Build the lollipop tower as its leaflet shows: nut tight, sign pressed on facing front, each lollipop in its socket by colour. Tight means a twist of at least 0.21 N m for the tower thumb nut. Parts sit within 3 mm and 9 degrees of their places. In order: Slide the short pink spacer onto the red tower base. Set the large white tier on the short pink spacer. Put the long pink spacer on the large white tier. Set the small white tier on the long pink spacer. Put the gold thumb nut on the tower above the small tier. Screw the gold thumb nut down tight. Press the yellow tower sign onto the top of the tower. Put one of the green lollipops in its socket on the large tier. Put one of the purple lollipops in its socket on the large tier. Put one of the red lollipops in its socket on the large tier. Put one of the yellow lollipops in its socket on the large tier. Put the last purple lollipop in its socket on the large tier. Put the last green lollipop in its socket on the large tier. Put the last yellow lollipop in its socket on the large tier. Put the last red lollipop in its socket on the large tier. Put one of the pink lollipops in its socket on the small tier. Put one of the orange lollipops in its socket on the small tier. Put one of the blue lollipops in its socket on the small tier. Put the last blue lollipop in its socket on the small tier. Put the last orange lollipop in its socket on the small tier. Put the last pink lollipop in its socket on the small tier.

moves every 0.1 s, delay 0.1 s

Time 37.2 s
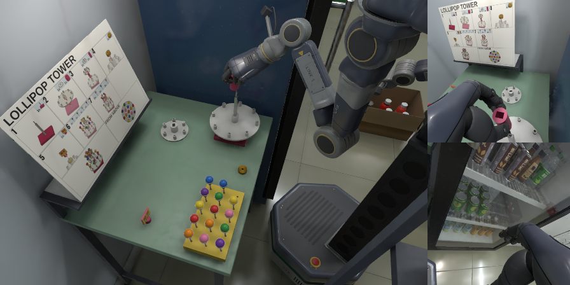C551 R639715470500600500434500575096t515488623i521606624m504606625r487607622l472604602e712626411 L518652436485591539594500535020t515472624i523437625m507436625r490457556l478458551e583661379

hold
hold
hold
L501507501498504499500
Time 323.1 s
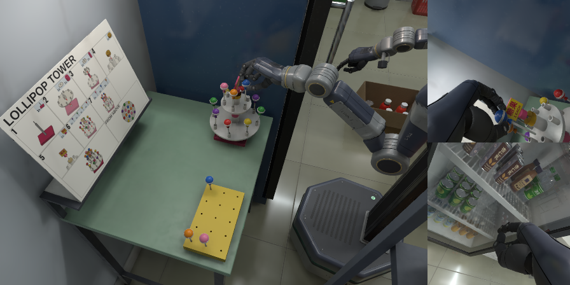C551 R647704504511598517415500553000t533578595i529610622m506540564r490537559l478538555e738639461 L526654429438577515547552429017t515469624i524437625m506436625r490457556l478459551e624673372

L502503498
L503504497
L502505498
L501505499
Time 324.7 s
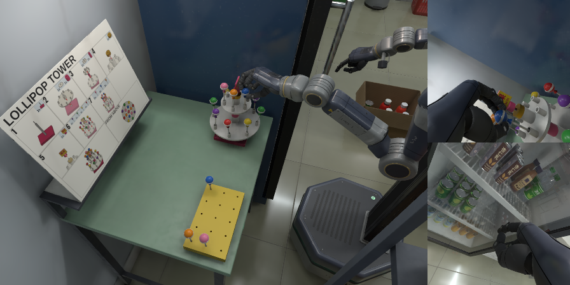C551 R647704504511598517415500553000t533578595i529610622m506540564r490537559l478538555e738639461 L526663428438577515547552429017t515469624i524437625m506436625r490457556l478459551e628673368

hold
Lt500491497i499505498m500505498
Lt500497500i500502500m500501500
Lt500501500i500499500m500499500
Lt500502500i500498500m500498500
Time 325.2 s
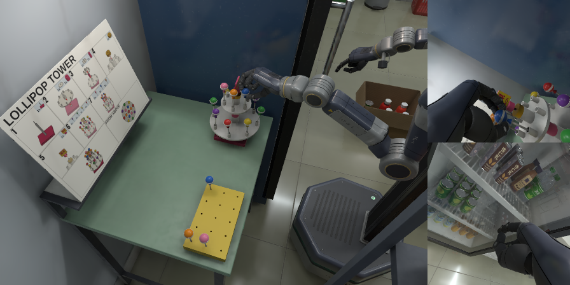C551 R647704504511598517415500553000t533578595i529610622m506540564r490537559l478538555e738639461 L526663428438577515547552429018t515469624i525436625m506435625r490457556l478459551e628673368

Lt500503500i500497500m500497500
Lt500505500i500495500m500496500
Lt500506500i500494500m500495500r500501502l501502503
Li499496500m500497500r500502506l501502505
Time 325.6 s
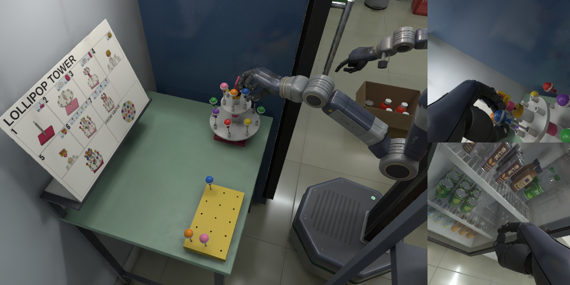C551 R647704504511598517415500553000t533578595i529610622m506540564r490537559l478538555e738639461 L526663428438577515547552429027t515474624i524432625m506431625r490457556l478459551e628673368

Lr500502504l500501504
Lr500503504l500500502
Lt500501500r500501505l500500502
L501498499
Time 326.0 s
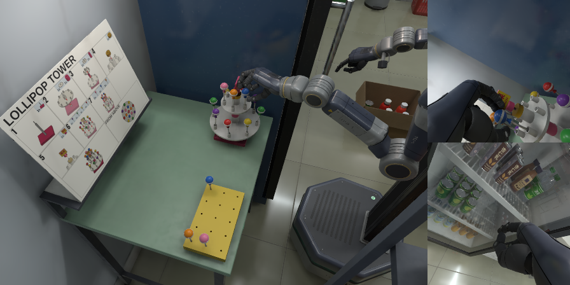C551 R647704504511598517415500553000t533578595i529610622m506540564r490537559l478538555e738639461 L526663428438577515547552429033t515477624i523429625m506429625r490461563l478460556e628673368

L501497498r500499503
L502495497l500500502
L503493496r500500501
L504489494
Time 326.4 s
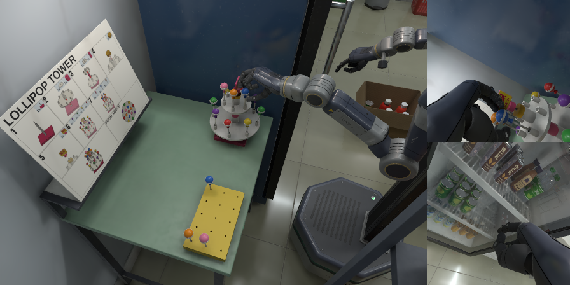C551 R647704504511598517415500553000t533578595i529610622m506540564r490537559l478538555e738639461 L527661428438577515547552429033t514477624i523429625m506429625r490460566l478461558e628673368

L503486490499499499500l501500501
L497488484496497496500
L488492476493496492500e480498524
L479499465491495489500e471496531
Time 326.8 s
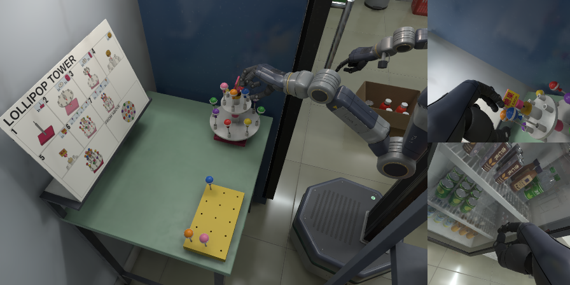C551 R647704504511598517415500553000t533578595i529610622m506540564r490537559l478538555e738639461 L526656422441580509552547428033t514477624i523429625m506429625r490460566l479461559e623673374

L473506458489494487500e464493529
L470511453489492486500e461490524
L471515453490492485500
L472520454490492485500
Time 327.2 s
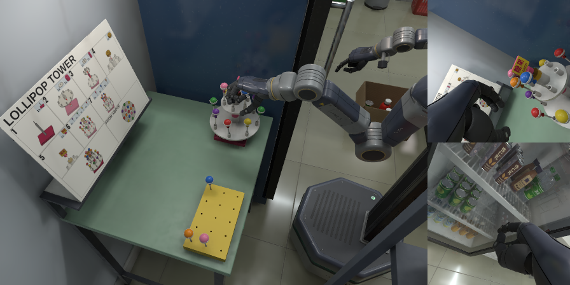C551 R646704504511598517415500553000t533578595i529610622m506540564r490537559l478538555e738639461 L513662400461591489568520429033t514477624i523429625m506429625r490460566l479461559e607668384

L473524457491492486500
L473528459492492486500
L474532461492492486500
L475536464493492486500
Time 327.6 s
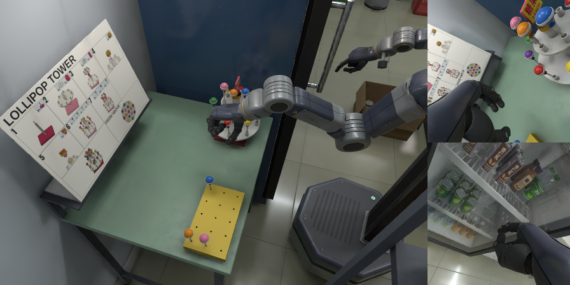C551 R647704504511598517415500553000t533578595i529610622m506540564r490537559l478538555e738639461 L503672383482595475577498436033t514477624i523429625m506429625r490460566l479461559e592662385

L477538469493492487500
L483534477494493489500
L489526486496495491500
L495513494498497496500
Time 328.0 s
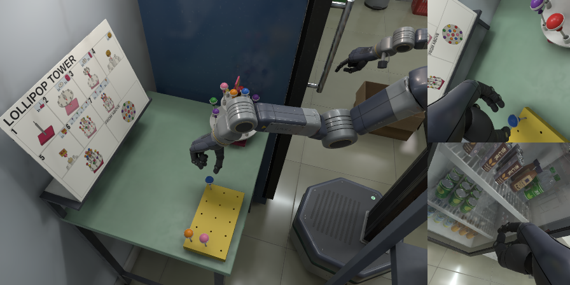C551 R646704504511598517415500553000t533578595i529610622m506540564r490537559l478538555e738639461 L495688370505594466581476446033t514477624i523429625m506429625r490460566l479461559e582656383

hold
hold
hold
hold
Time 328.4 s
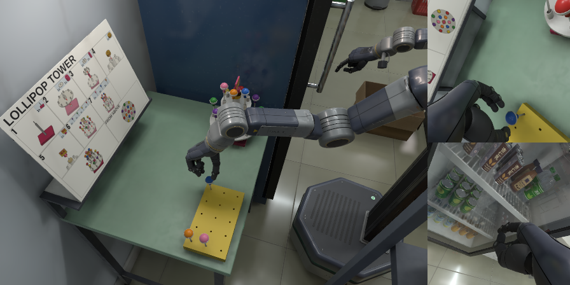C551 R647704504511598517415500553000t533578595i529610622m506540564r490537559l478538555e738639461 L494690370507593465581474447033t514477624i523429625m506429625r490460566l479461559e582656383

hold
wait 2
L504510499t501496500i500505500m500505500
L506519497499501500500t501495500
L506517497i500502499m500502499r500500499
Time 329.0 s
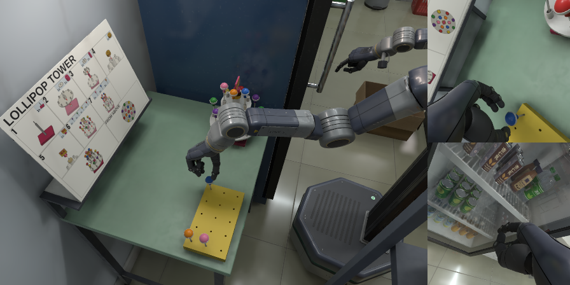C551 R646704504511598517415500553000t533578595i529610622m506540564r490537559l478538555e738639461 L495693369507593465581474447029t515475624i524432625m506432625r490460566l479461559e584658382

L503508498t500499500i500503500m500503500r500499500
Lt500497500i500504500m500505500r500499500
Li500503500m500504500r500500501
Lt500496500i500504500m500504500
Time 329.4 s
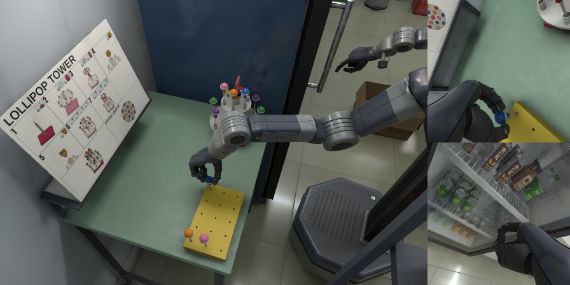C551 R646704504511598517415500553000t533578595i529610622m506540564r490537559l478538555e738639461 L496697369507593464581474447021t515472624i523436625m506436625r490459566l479461559e585659382

Lt500497499i500501500m500502499r500500499
Lt500491498i499504499m500505498r500500497l500500498
Lt501485496i499506498m500507497
L501496499r500500497l501500497
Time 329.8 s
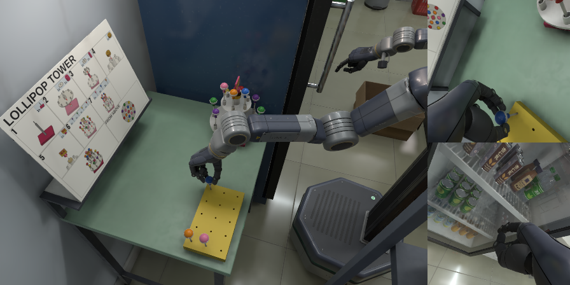C551 R646704504511598517415500553000t533578595i529610622m506540564r490537559l478538555e738639461 L496697369507593464581474447018t515470624i523438625m507437625r490460564l479461558e585659382

L501491500t501485496i499507498m499509497r500500497
L501483500t500490498i499505499m499507498r500500497l501499498
L502477501r500500497l500500498
L504471506t500490497r500500497l500500498
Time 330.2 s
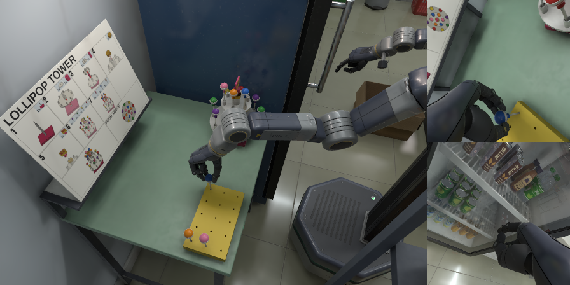C551 R646704504511598517415500553000t533578595i529610622m506540564r490537559l478538555e738639461 L496692369507593464581474447018t515470624i523438625m506437625r490460561l479460555e584658382

L508467514500502500500l500500498e496494510
L512462523500503500500t501489496r500499497l500499498e497493514
L514458529500503500500t501489497l500499498
L515457533500503500500t501487496i500505498m500507497
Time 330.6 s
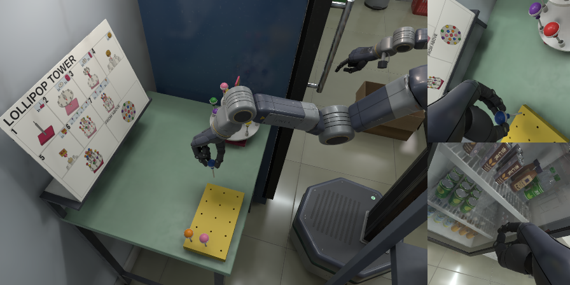C551 R646704504511598517415500553000t533578595i529610622m506540564r490537559l478538555e738639461 L499676377505593464579474444018t515470624i523438625m506437626r491459558l479460553e582655388

L515459535500503499500t501486496i500506498m500508497r499499499l500499499
L515460536500504499500t501485496
L514462538500505500500i499506498r499499499l500499499
L514464540501505500500r500498499
